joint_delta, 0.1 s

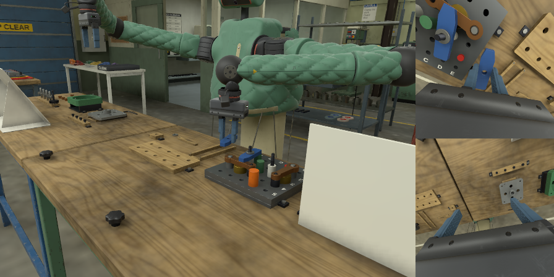R joints 106 48 -85 104 -75 104 -122, 736 -229 363, 0 0 -100, 0 -100 0, 110. L joints 82 81 -84 126 87 -88 69, 580 446 93, 0 -1 -100, 41 -91 1, 28. Torso joints 666. Base. Camera 1212 1095 382, -61 -73 -31, -77 64 1

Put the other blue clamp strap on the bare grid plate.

R500500500500500500500500 L505519512487508488568472 B500500500
